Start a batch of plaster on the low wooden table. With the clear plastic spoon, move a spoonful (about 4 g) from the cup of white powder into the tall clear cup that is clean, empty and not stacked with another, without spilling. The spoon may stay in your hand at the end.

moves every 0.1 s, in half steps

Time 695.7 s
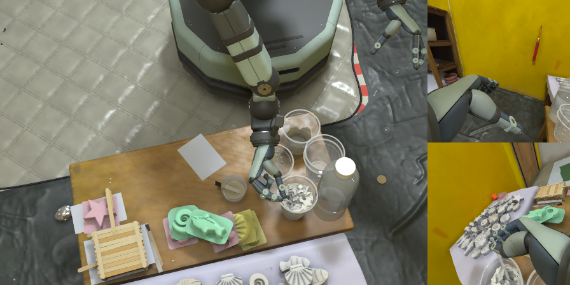C564 R523795360560525424420524445000t512534604i519544605m504542605r491536547e490719442 L592775435469563429412510547081t513510603i518411604m503411605r489410602e613684474

R498478506501506506500
R501464506498508509500
R498454506497508510500e523492506
R499452507497506510500
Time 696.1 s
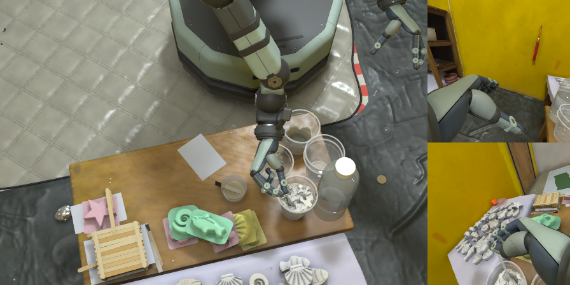C564 R524787360554528421416518449000t512534604i519544605m504542605r491536547e491714442 L592775435469563429412510547081t513510603i518411604m503411605r489410602e613683474

R499454507497506508500
R498456506
R495456503500504500500
R487474500507504488500
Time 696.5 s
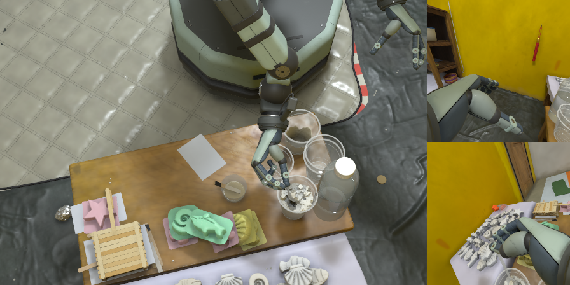C564 R524778360552529419414517451000t512534604i519544605m504542605r491536547e491707441 L592775435469563429412510547081t513510603i518411604m503411605r489410602e613683473

R482496496513502474500
R476512491517500468500
R476520491519500466500
R475520493519500466500
